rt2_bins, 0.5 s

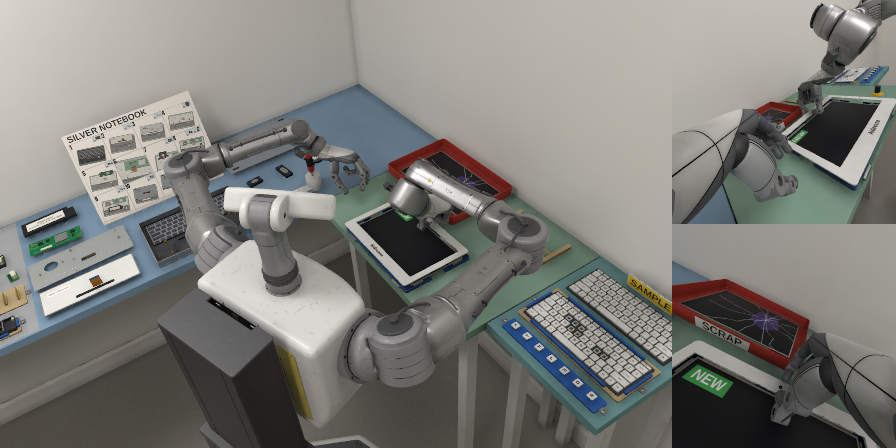R 654 77 31, 12 19 -98, 94 -35 4, 6, tips 17 35 123, 18 66 124, 7 49 68, -11 47 60. L 614 323 85, -13 -37 -92, -65 73 -20, 34, tips 15 -26 134, 26 -76 135, 7 -76 135, -11 -44 71. Camera -398 -640 1177, 52 55 -66, 64 -76 -13

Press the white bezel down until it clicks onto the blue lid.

0 128 126 125 128 128 128 255 128 128 128 128 128 128 128 128 128 128 128 128 128 127 128 128 128 128 172 128 128 128 128 128 128 128 128 128 128 128 128
